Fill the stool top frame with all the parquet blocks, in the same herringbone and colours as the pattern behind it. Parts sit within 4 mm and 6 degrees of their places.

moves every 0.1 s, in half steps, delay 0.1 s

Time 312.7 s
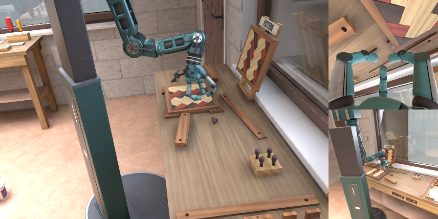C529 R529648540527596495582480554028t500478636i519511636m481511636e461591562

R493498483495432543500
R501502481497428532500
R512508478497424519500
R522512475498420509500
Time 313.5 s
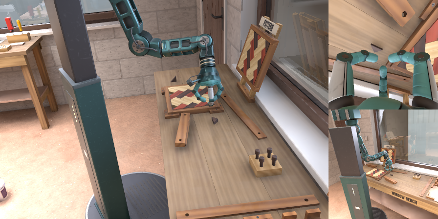C529 R534652531500600499490501599028t500478636i519511636m481511636e468590560

R521532480500436500500
R517536485502448499500
R511538489501462498500
R507530494499478498500
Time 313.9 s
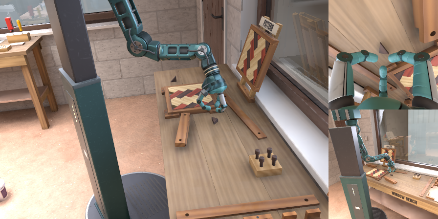C529 R538659527499600500449500586028t500478636i519511636m481511636e467590559

R502520499
hold
hold
hold
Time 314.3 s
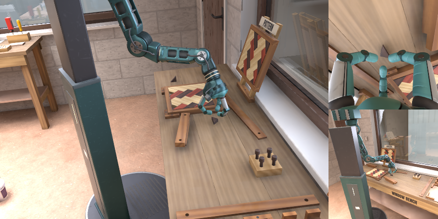C529 R539662527500600499444500583028t500478636i519511636m481511636e467590558

hold
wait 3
R498508501
R498516499
R498526499502498499500
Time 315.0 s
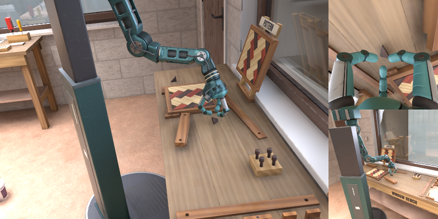C529 R539663527500600500444500583028t500478636i519511636m481511636e467590558

R498530499
R500528500
R500520500
R500512500
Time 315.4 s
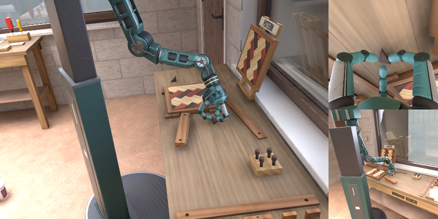C529 R538669527500600501443500582028t500478636i519511636m481511636e468590558

R500508500t500503500i498499500m502499500
Rt500505500i496498500m504498500
Rt500505500m504498500
Rt500504500i496498500m504498500
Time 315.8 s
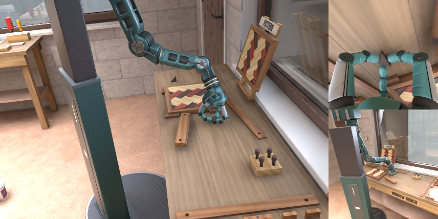C529 R538670527500600500443500582022t500481636i517510636m483510636e469590558

Rt500503500i496498500m504498500
Rt500503500i496498500m504498500
Rt500499500i499500500m501500500
Rt500500499i498499498m502499498
R500498500
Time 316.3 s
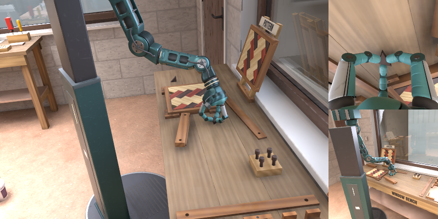C529 R538670527500600500443500582016t500484637i514508637m486508637e469590558

R499486502
R497470505
R490452515
R478440531
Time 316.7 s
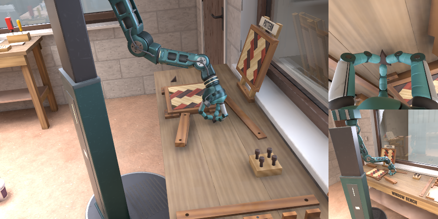C529 R538667527500600500443500582016t500483636i514508636m486508636e467590558

R462438556
R446440575
R437450588
R433460595
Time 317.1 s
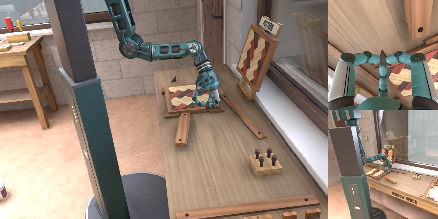C529 R531655538501600500443500582016t500483636i514508636m486508636e455592562

R430474600
R430484600501500502500t500501499
R430492600i499499500
R430498600
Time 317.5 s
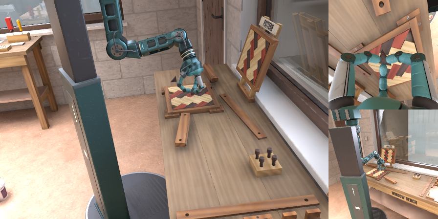C529 R517648558501600500443501582016t500483636i514508636m486508636e441593563

R430508600
R433514595i499499499
R439524588m501499500
R449530577
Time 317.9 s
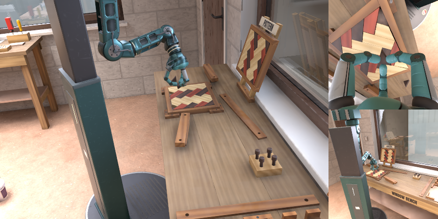C529 R502649578501600499443501582016t500484636i514508636m486508636e436592558

R462536558
R474538541
R485530521i499499499
R494520508i499499499m501499499
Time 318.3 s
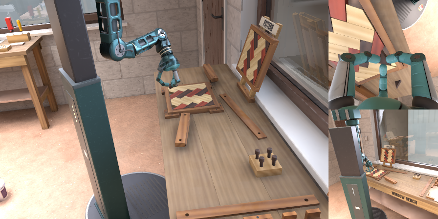C529 R494656591500600499443501582016t500484636i514508636m486508637e439592557

Ri499499499
hold
hold
hold
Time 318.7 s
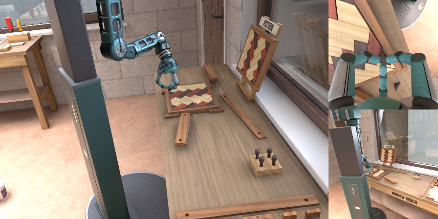C529 R493658592500600500443500582016t500484636i514508636m486508637e440592557

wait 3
R500506500501500504500
R501512502502502506500
R501514502504502505500
R500516500504502505500
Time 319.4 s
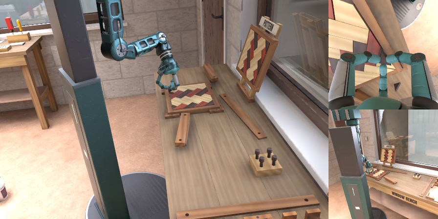C529 R493660592497600501444498583016t500484636i514508636m486508636e440593558

R499516498
R500512500501500502500
R500508500
R500508500
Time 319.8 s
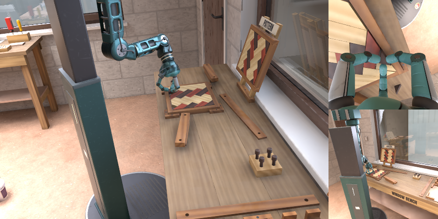C529 R493663592495600502444495583016t500484636i514508636m486508636e440593558

R502506499
R504504501
R504500501
R504500501
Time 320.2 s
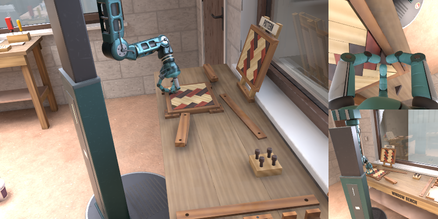C529 R493664592495600502444495583016t500484636i514508636m486508636e441593559

R504502501501500496500
R502504499500500492500i499499499
R496506499501500489500i499499499
R496506499501500489500i499499500
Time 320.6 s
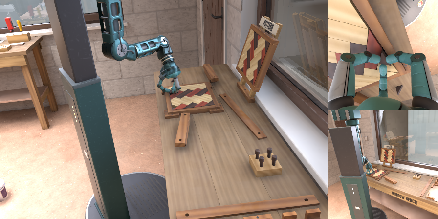C529 R494664592499600502444497583016t500484636i514508636m486508636e441593558

R496508499i499499500
R498508501i499499499
Ri499498499
Ri499498499
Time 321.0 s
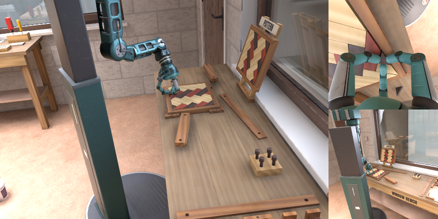C529 R493666592503600503444499583016t500484636i514508636m486508636e439592557

Ri499498499
Ri499499499m500499499
Ri500499500m500499500
Rt500499500i501500500m499500500
Rt500498500i501501500m499501500
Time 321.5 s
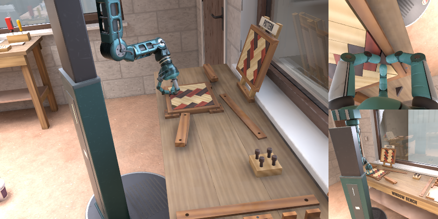C529 R493666592502600503444499583016t500484636i514508636m486508636e439592557

Rt500497500i502501500m498501500
Rt500497500i503502500m496502500
hold
hold
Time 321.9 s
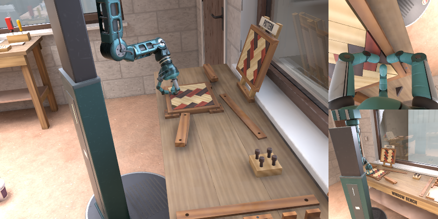C529 R493666592502600503444499583021t500481636i516509636m484509636e439592557

hold
hold
Rt500499501
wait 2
R501486502500498500500
R502472506500494500500
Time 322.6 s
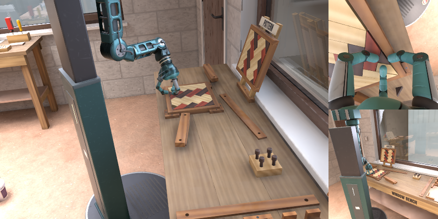C529 R493666592502600503444499583025t500479637i518510636m482510636e439592557

R503458520500482500500
R504450536498468501500t500499500i502501500m499501500
R507448560498450499500
R509456578498436499500t500499500
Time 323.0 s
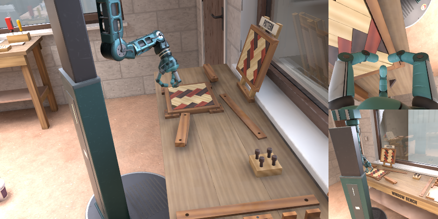C529 R494656597502600503431500572026t500479637i518511636m481511636e440592557

R512468586498428499500
R512480586498426501500
R512490588498426501500
R512498586498426501500
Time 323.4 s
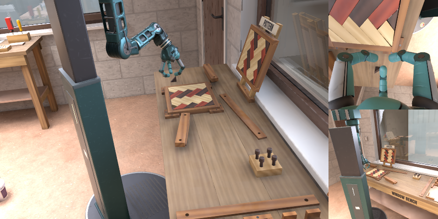C529 R496650615501600501404501529028t500478637i519511636m481511636e444593562

R512506586498426501500
R509514585500426500500
R509524578500432500500
R508534566501442502500
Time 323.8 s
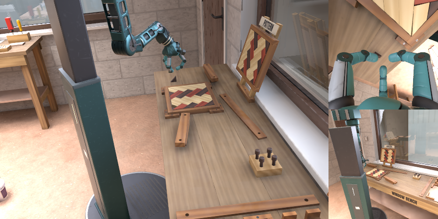C529 R498652633501600500403501476028t500478637i520511636m481511636e449593570

R508540550501458502500
R504540530502472501500
R502532514502486499500
R501520504
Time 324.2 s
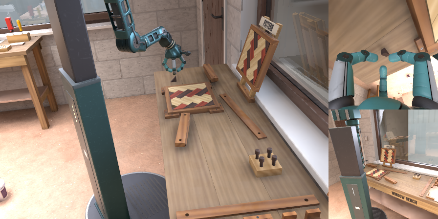C529 R499660642500600500413500450028t500478637i520511636m481511636e453592576

R500508500
hold
hold
hold
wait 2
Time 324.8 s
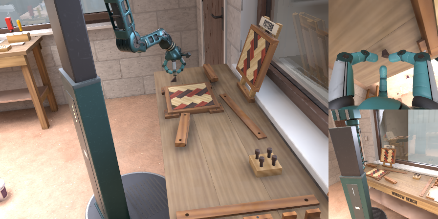C529 R500662643500600500414500450028t500478637i520511636m481511636e453592577

hold
R499508498500498500500
R499514498500496500500
R499522498
R500524500500498500500
R500524500500498500500
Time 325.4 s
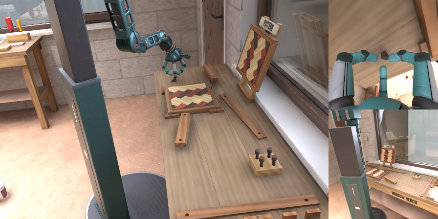C529 R499664642500600500415500448028t500478637i520511636m481511636e453592577

R500518500
R500512500
R500506500
R501502504
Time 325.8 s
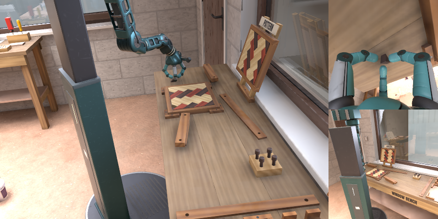C529 R499669642500600500415500447028t500478637i520511636m481511636e453591578

R500500506
R498498509
R499494511
R499492511
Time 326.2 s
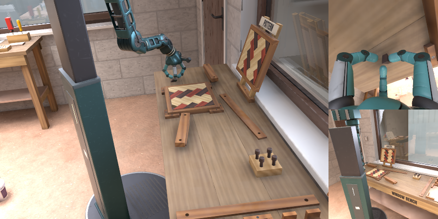C529 R499669643500600500415500447028t500478637i520511636m481511636e454591579

R501492512
R501494512
R499494513
R499496513
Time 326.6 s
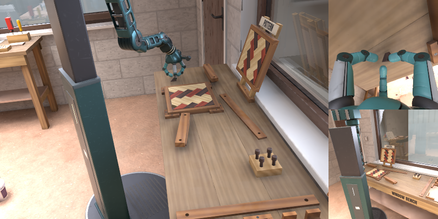C529 R499667646500600500415500447028t500478637i520511636m481511636e455591581

R499496513
R500494506500502500500
R498492501500506500500
R498488494500516500500
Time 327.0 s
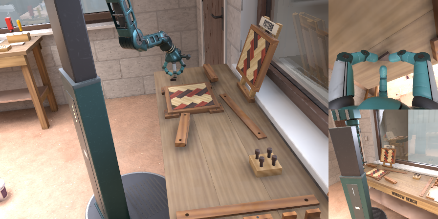C529 R499666648500600500415500448028t500478637i520511636m481511636e455590582

R497484490500524500500
R497484488500528500500
R497488490500528500500
R498494492500520500500
